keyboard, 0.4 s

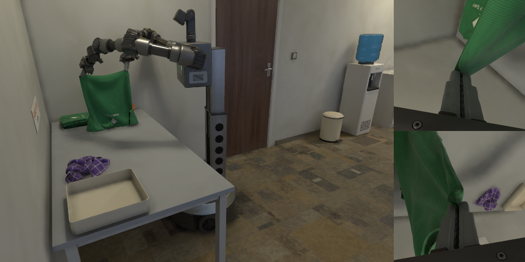R -517 258 1934, -5 85 -53, 86 -23 -46, 3. L -770 260 1782, -61 68 41, 36 70 -61, 2. Base. Camera 1454, -1 36 93, 100 2 0

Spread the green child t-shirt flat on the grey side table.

R> x3 L> s1
